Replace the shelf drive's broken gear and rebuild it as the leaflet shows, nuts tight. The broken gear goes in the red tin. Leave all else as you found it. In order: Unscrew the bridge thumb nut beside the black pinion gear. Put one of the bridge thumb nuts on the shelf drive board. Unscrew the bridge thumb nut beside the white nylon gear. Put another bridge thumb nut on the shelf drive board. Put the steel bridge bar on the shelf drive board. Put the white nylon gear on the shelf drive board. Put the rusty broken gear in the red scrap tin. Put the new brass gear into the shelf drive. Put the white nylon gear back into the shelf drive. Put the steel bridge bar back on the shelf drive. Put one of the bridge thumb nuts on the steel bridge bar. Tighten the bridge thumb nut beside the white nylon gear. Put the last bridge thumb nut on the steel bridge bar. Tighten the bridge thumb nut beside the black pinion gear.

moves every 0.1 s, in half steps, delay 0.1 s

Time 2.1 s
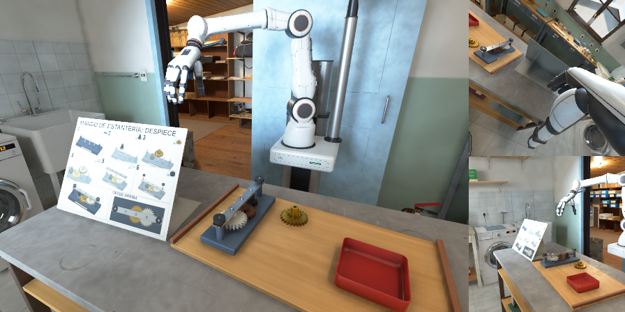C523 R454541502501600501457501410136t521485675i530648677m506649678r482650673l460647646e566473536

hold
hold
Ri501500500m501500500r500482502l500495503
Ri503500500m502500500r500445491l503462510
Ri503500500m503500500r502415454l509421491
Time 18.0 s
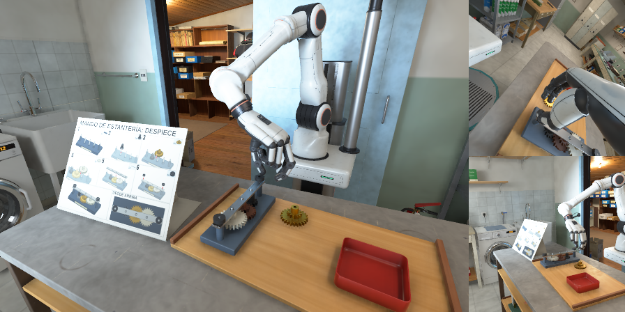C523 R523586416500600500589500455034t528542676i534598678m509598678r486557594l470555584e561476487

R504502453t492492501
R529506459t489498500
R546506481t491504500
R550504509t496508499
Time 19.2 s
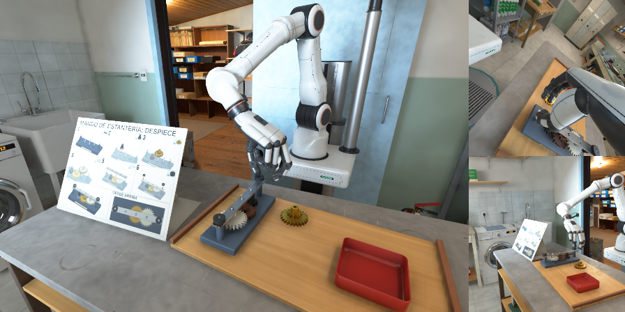C523 R520586415500600500589500455041t526535677i534598678m509598678r486557594l470555584e560477485

R484502505t497500500
hold
hold
Rt500501500
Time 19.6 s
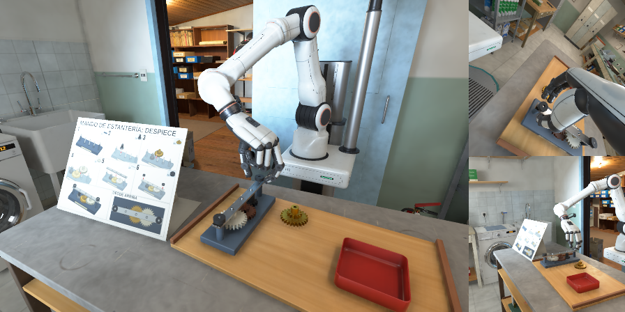C523 R516587415500600500589500455043t521534677i534598678m509598678r486557594l470555584e557478484

hold
hold
R502500503t500507500i500494500m500494500
R504502505t500512500i500488500m500488500
Rt500506500i500494500m500496500
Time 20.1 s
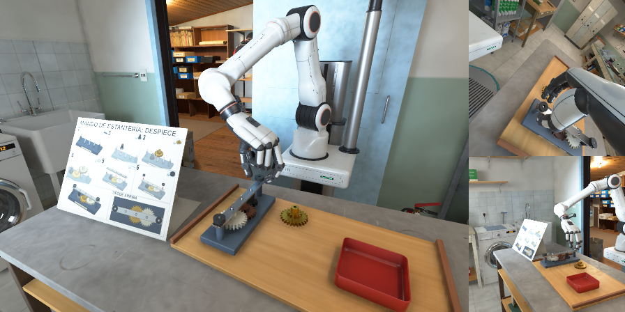C523 R516587415500600500589500455039t521536677i534597678m509596678r486557594l470555584e557478484

R500500503t501507498i499497499m500497499r500500499l501500499
R500498503t501512496i499495498m500494497r500500496l501501497
R501496502t502519494i499491497m499490496l501501496
R501492502i499491498m499490497r500500496l501501496
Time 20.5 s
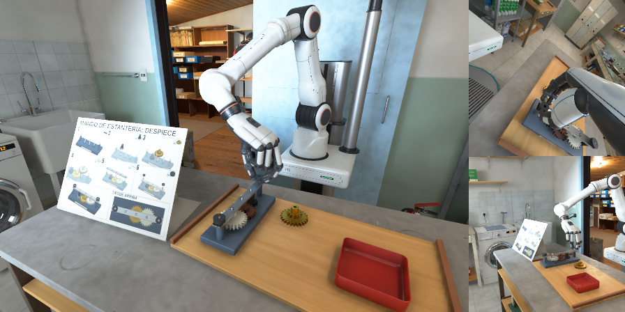C523 R516587416500600500589500455022t522546676i533588677m509590678r486557592l470556583e557478484

R501492502r500500496l501501497
Rt501516496r500500496l500501497
Ri499494498m500491496r500501496l500500497
Rr499501496l500501497
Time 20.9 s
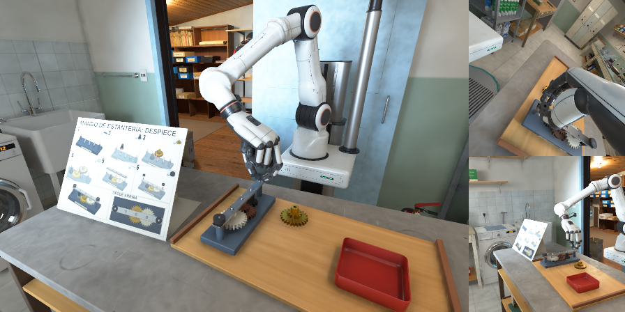C523 R517586416500600500589500455019t522547676i533586677m508589678r486557587l470557578e558478484

hold
R501496502t500516495r499501496l500501497
R501484502
R502472499r500501497l500501497
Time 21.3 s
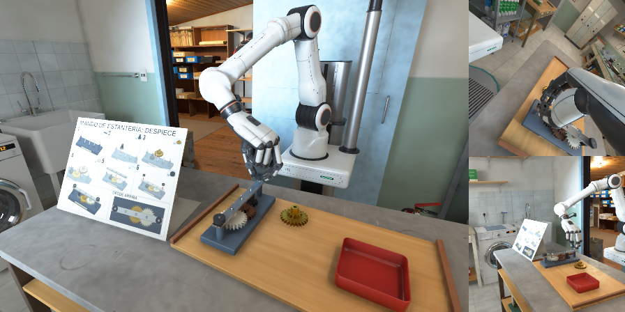C523 R517586416500600500589500455019t522547676i533586677m508589678r486558583l469558575e558478484

R508470491500506500500r500502498
R516480482500512500500
R527496469500522500500
R536512459500530500500
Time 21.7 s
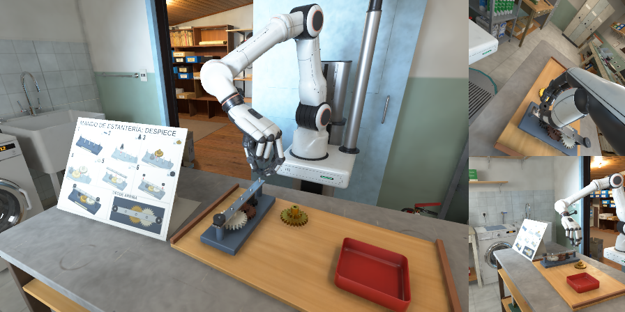C523 R518581413500600500587500451019t522547676i533586677m508589678r486560579l469559572e560477486

R545520447498538501500
R551522439497544500500
R555522434497546500500
R555524434496548501500
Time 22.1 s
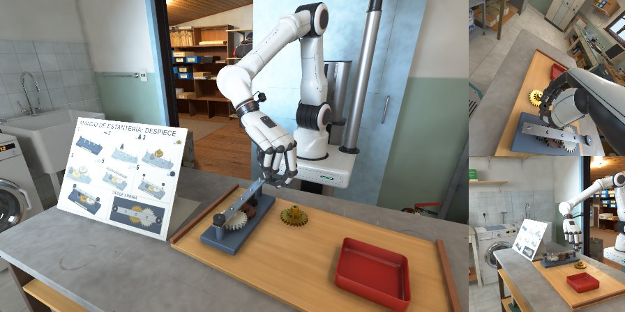C523 R527585402500600502570501429019t522547676i533586677m508589678r486560579l469559572e565476487

R553524435496548501500
R553524435496546501500
R555522437494546502500
R551522439494544502500
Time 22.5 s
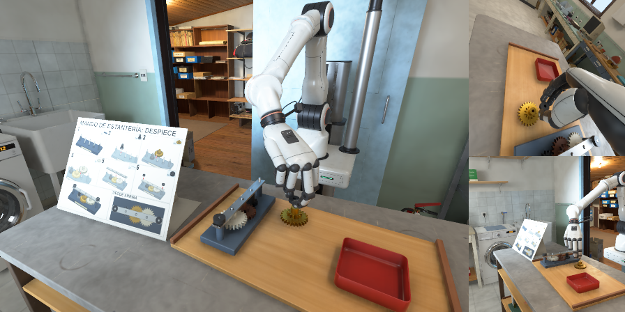C523 R539591387501600503541502409019t522547676i533586677m508589678r486560579l469559572e570475487

R546518446494538502500
R540518453496534501500
R528524465496526501500
R518532478496516501500
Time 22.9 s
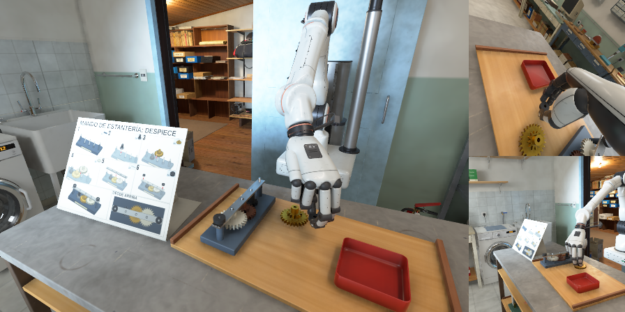C523 R549596374500600502512502401019t522547676i533586677m508589678r486560579l469559572e573475485

R510536490
R504534499498502501500
R500528503
R498518501
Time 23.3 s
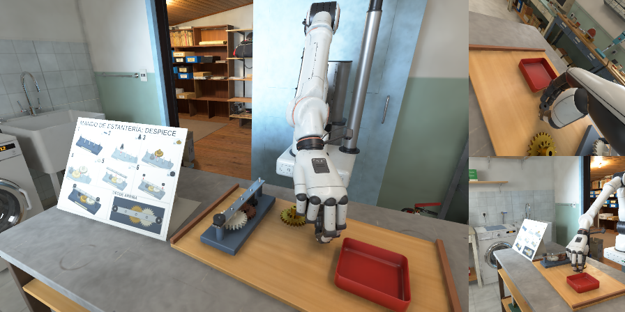C523 R551604371500600501504501400019t522547676i533586677m508589678r486560579l469559572e573476480

hold
R500500503
hold
hold
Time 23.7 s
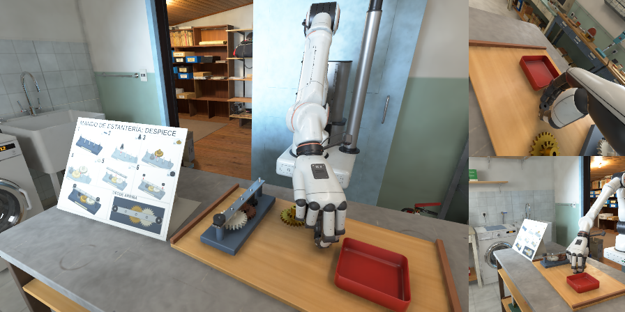C523 R551606371500600501505501400019t522547676i533586677m508589678r486560579l469559572e572477479

Rt500512497i499495499m500493498r500501500
R500496503t500504499i500498499m500498499
Rt500499500i500501500m500501500r500499500
R498494501500502500500t500499500m500501500r500499500
R493494501500508500500t500499500i500502500m500502500
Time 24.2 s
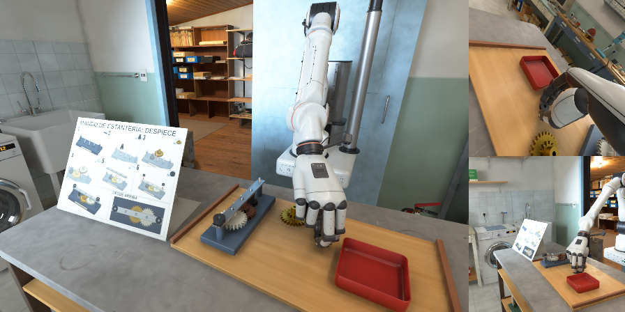C523 R551606371500600500505500400021t521546676i534587677m508590678r486560580l469559572e572476479

R484490500500516500500t500498500i500503500m500502500
R477486500500522500500t500494500i500506500m500506500r500500502l500499502
R472484499500528500500t500489500i500510501m500509500r500499502l501496504
R470484501500528500500m500506500r500498508l500499506
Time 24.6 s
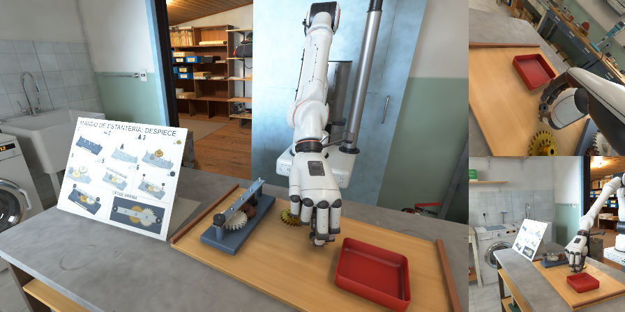C523 R549604371500600501496501400026t521544676i534590677m508592678r486560580l469559572e573476481

R473484501498526501500l502497506
R474484500500524503500l501499508
R477486500501522502500r500500503
R476488499501522502500i500501500r500500503
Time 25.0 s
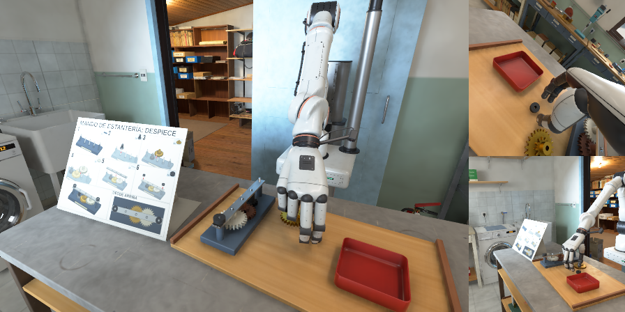C523 R542601370501600500473500404044t521534676i534599678m509599678r486557588l470555580e574475482

R474486500501524502500r500500503l500500502
R470484501501528502500r500500503
R466482502500534503500r500500503
R457476501500542503500
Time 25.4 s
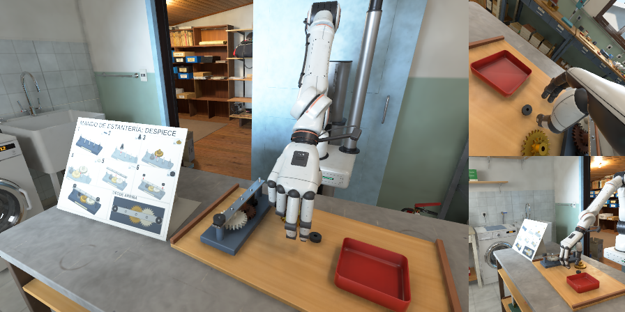C523 R537598370501600500456501410045t521533676i534600678m509599678r486557592l469555585e574475483

R449470497501550502500
R442468497501554502500
R439468497502558503500
R439468497502560503500
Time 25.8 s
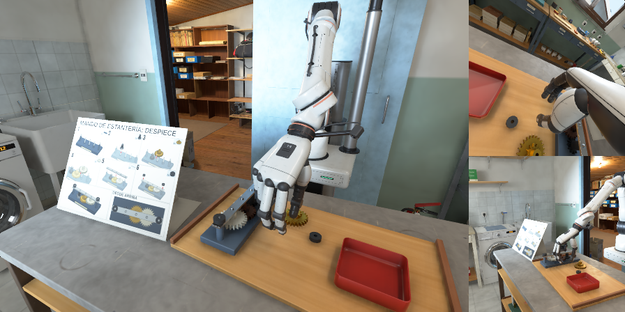C523 R526593369502600499427501432045t521533676i534600678m509599678r486557594l469555585e574476481

R439468497502560503500
R439468497502560503500
R440468499501560502500
R440468499501560502500
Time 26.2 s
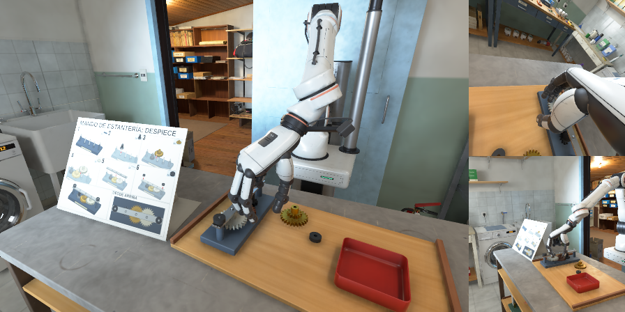C523 R513585368501600499404501471045t521533676i534600678m509599678r486557594l469555585e571478473

R440468499503558500500
R442472497503556500500
R445474498503554500500
R453478499503548500500
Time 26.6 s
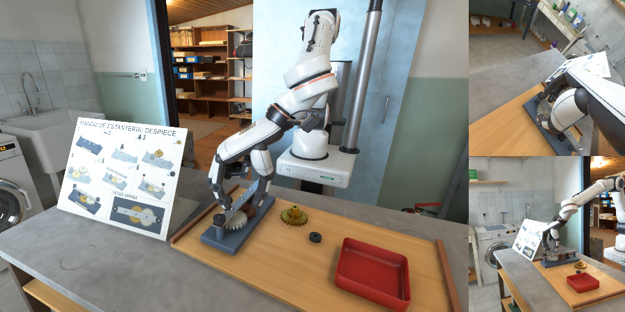C523 R500579367501600499401501516045t521533676i534600678m509599678r486557594l469555585e566484462

R460482501503540500500
R470500501503530500500
R477520500503520500500
R486528501501512502500
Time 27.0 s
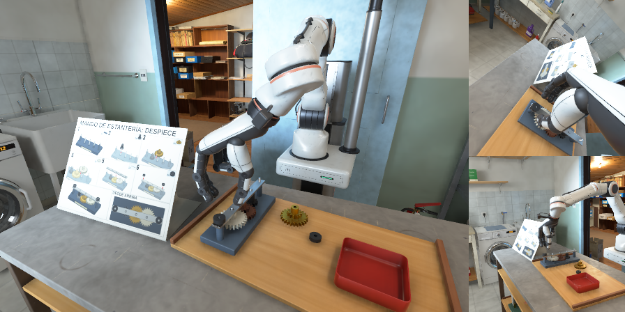C523 R491575367500600499411500545045t521533676i534600678m509599678r486557594l469555585e560492451

R497524502500506500500
R501514502
hold
hold
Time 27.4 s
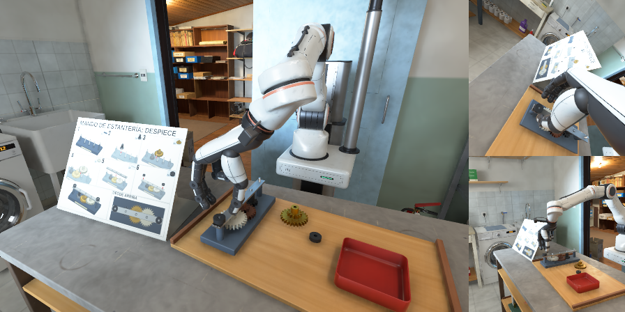C523 R489581366500600500414500551045t521533676i534600678m509599678r486557594l469555585e559495448

hold
hold
R500508503t500501501i500497500m500498500
R497516502t500501500i500498500m500499500
R497524502t501508499i500495499m500496499r500500498l501501498
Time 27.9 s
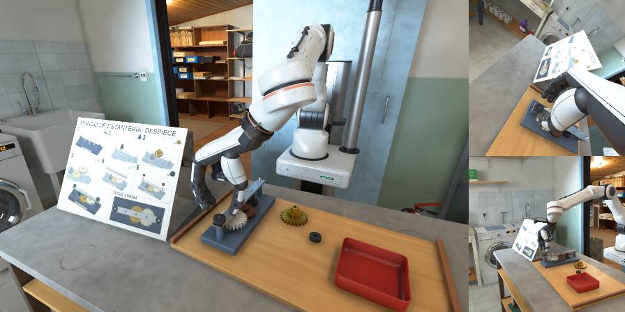C523 R489582366500600500414500550044t521533677i534599678m509599678r486557594l469555585e559495448

R498526501t500503499i500498499m500498499r499500500l501500500
R500522503t500508499i500496499m500496499r500500498l501500498
R500514503t500498501i500501501m500501501r500500501l500500501
Rt500497501i500502501l500500501
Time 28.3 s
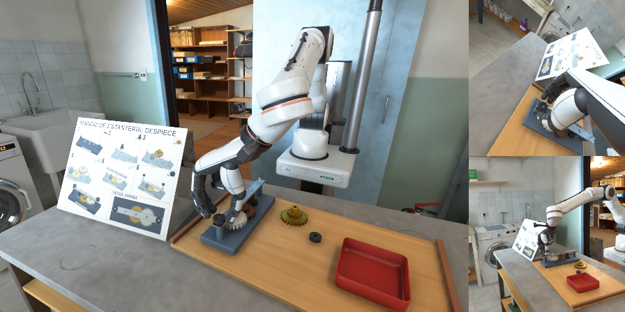C523 R489587366500600500414500550035t522539676i534595677m508595677r486557593l470555584e558497447

R501500502
hold
hold
R500498503500498500500t500504500i500496500m500497500
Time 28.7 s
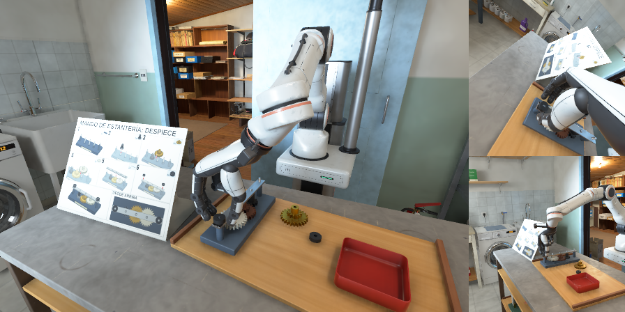C523 R489588366500600500414500550039t521536677i534597678m509597678r486557593l470555585e558497447

R500498503500496500500t500509500i500491500m500491500
R500498503500494500500t500502500i500498500m500499500
R500498503500494500500t500508498i499496498m500496498r500500499l500500499
R501498502500494500500t500502500i500496500m500497500r500500501l501500500
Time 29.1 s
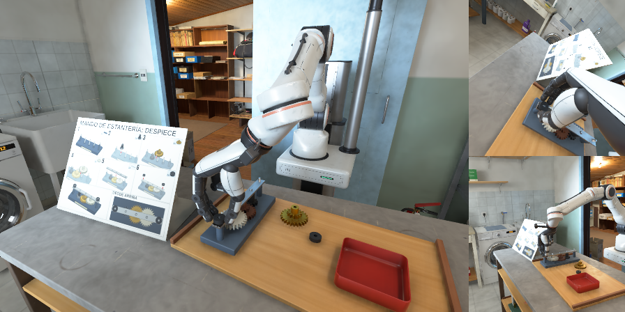C523 R489588366500600500412500547029t521542677i534591678m509592678r486557593l470555585e558496447

R501498502498492501500t500503500i500496500
R500496503498490501500t500497501i500502501m500496501r500500501
R500498503500486500500t500504499i500497499m500498499
R501498502500478500500t501514496i499492498m500495497r500500496l500500497
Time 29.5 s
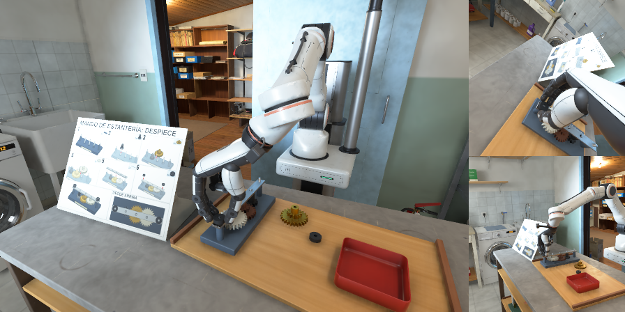C523 R488588366500600500409500541025t522543677i533590678m508588679r486557594l470555585e559494449

R501498502500466500500t502522493i499488496m500491495l500500496
R500496503498446501500t501518495i498490497m500492497r500500496l501500496
R500494503497428500500t501519494i498489496m500491496r500500496l501501496
R500494503497418500500t502522493i498488496m500491496r500500496
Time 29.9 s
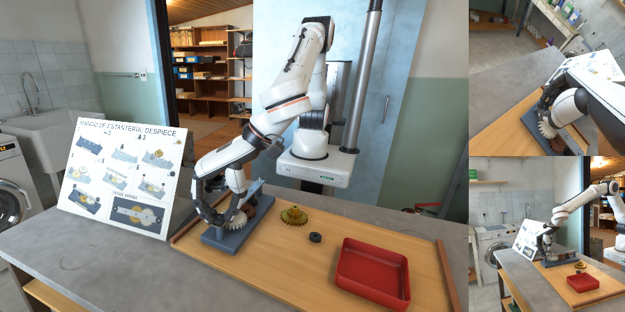C523 R489588366500600501400500509020t522546676i534588678m509587677r486557590l470556581e561489456

R500496503497414500500r499500496l501501497
R501494504496424501500r499501496l500501497
R501494504496438501500r500501496l500501497
R500496503497448500500r500501496l500501497
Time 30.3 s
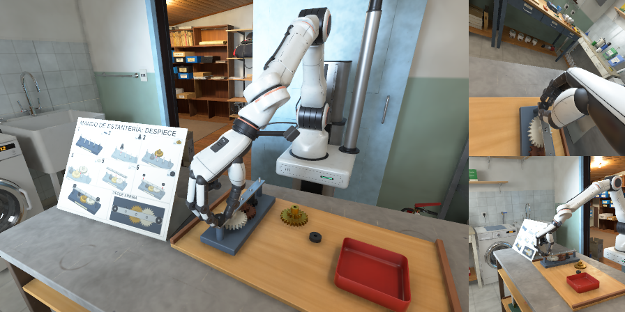C523 R489588367500600501410501456019t522547676i534588678m509586677r486557585l470557577e562482468

R500494503497456500500
R500494503497460500500r499502498l500501498
R500496503497464500500
R498494501497470500500
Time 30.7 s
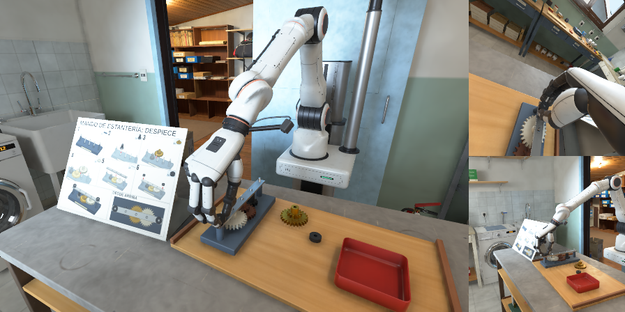C523 R489588367500600501434501425019t522547676i534588678m509587677r486559581l469559573e560481472

Rr500502498l500501499
hold
R501494502499500498500
hold
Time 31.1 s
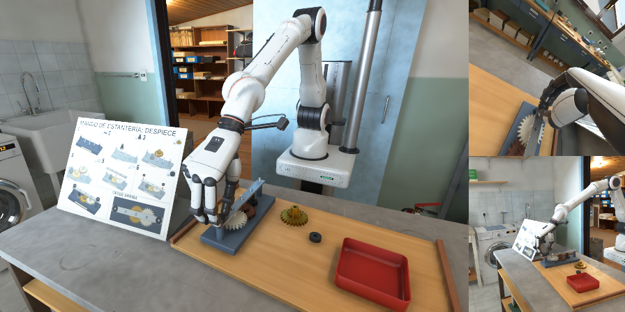C523 R489588367500600501442500418019t522547676i534588678m509586677r486561579l469560572e559481473

hold
Rt501515496i498491498m500494498
R501492502t500504499i499497499m500498499
Rt500499500i500501500m500501500
R500492500t500499500
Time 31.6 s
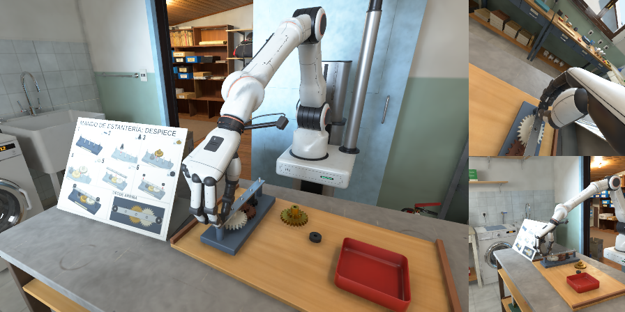C523 R489588367500600501442501418021t522546676i534589678m509587677r486561579l469560572e559481473

R498492504t500499500i500502500m500502500
R497496505t500498500i500503500m500503500
Rt500493500i500506500m500507500r500499502l500499502
R500498503t500491500i500507500m500508500r500498506l501498505
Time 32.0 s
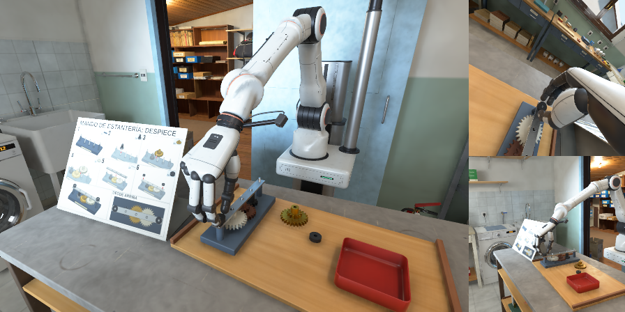C523 R488587367500600500442500418026t522544676i534592678m509590677r486561579l469560572e559481474

Rr500498505l501497508
Rm500504501r500498509l501499504
Rl501497505
Rr500499507l501498504
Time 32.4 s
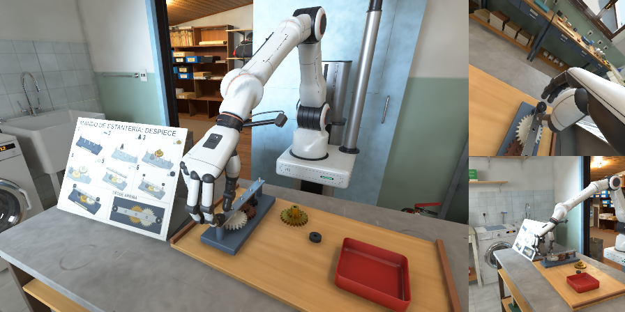C523 R488587367500600501442500418041t522536676i534598678m509598678r486558588l469557579e559481474

R500498500t500499500r500500503
R497500492r500500502l501500502
R489502483r500500501l500501502
R473502488
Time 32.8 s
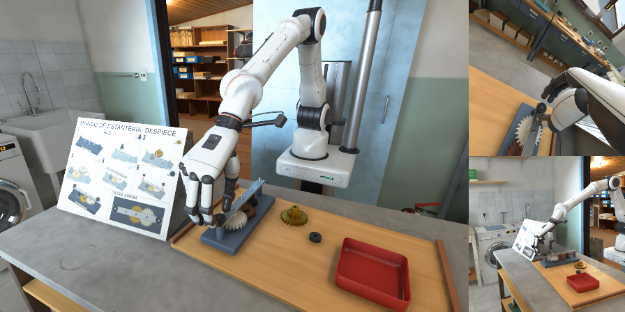C523 R487587366500600501442501418042t522535676i534598678m509598678r486557593l470555583e559481473

R459498497
R458496485t499503500
R470498465
R498500456t500506500
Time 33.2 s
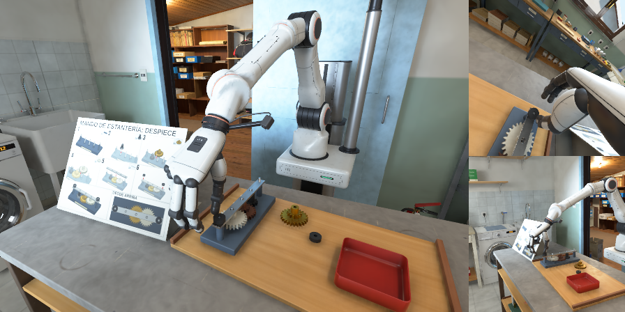C523 R480587364500600501442501418046t521530677i534598678m509598678r486557593l469556585e554484469

R523500459t502507500
R544500478t506505500
R552502502t508500501
R541500529t505496501
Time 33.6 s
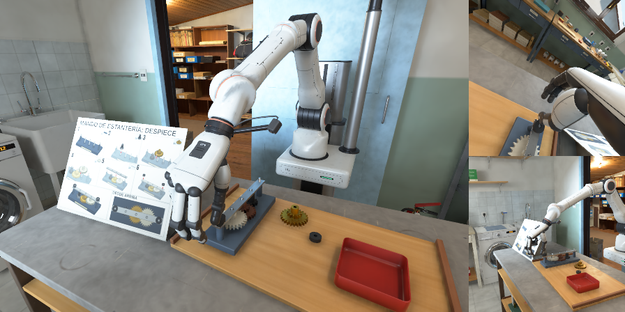C523 R483587356500600501443501418036t519540676i534598678m509598678r486557593l469556585e554486465

R521500547t503492501
R494502551t499490502
R468502540t496491501
R455504517t494493501
